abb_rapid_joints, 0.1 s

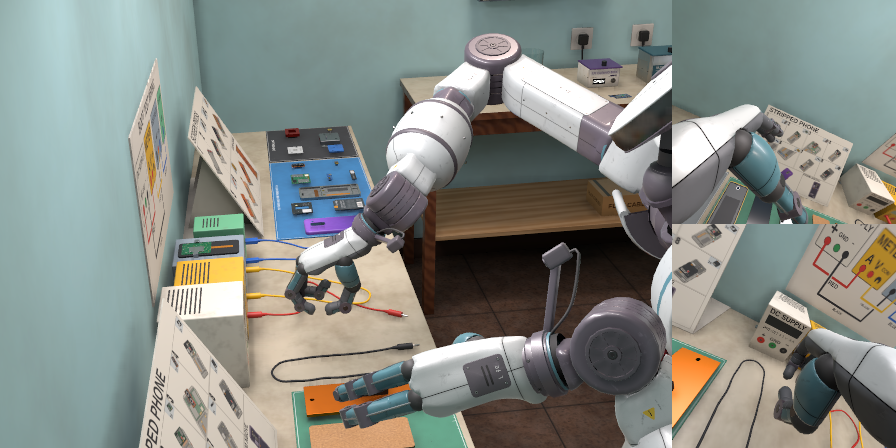R joints 148 48 -119 125 49 -58 87, 722 -109 84, 11 6 -99, 99 12 12, 5, tips 24 40 133, 27 76 136, 9 54 93. L joints 22 60 57 142 76 -79 88, 530 411 322, 52 -63 -57, -77 -64 0, 119, tips 21 14 152, 30 -130 154, 6 -130 154. Torso joints 284. Base. Camera 466 1207 891, 15 -89 -42, -99 -15 -3
T_ROB_R: MoveAbsJ [147.7,48.2,-118.6,124.8,48.8,-58.3,86.8], vmax, fine, tool0;
T_ROB_R: g_MoveTo 5.0;
T_ROB_R: Set_thumb [23.8,39.8,132.9];
T_ROB_R: Set_index [26.6,76.3,135.6];
T_ROB_R: Set_middle [8.9,54.0,92.9];
T_ROB_L: MoveAbsJ [21.8,60.3,57.2,141.6,75.7,-79.4,88.0], vmax, fine, tool0;
T_ROB_L: g_MoveTo 119.0;
T_ROB_L: Set_thumb [21.4,13.5,151.9];
T_ROB_L: Set_index [29.9,-129.6,153.6];
T_ROB_L: Set_middle [5.8,-130.1,154.5];
Set_torso [284.3];
Set_base [0.0,0.0,0.0];

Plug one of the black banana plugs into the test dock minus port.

T_ROB_R: MoveAbsJ [148.4,52.4,-120.4,124.9,51.6,-43.5,71.8], vmax, fine, tool0;
T_ROB_R: g_MoveTo 4.9;
T_ROB_R: Set_thumb [23.9,39.7,132.9];
T_ROB_R: Set_index [26.7,76.3,135.8];
T_ROB_R: Set_middle [8.9,54.0,92.2];
T_ROB_L: MoveAbsJ [21.8,60.3,57.2,141.6,75.6,-79.4,88.0], vmax, fine, tool0;
Set_base [0.1,0.0,0.0];
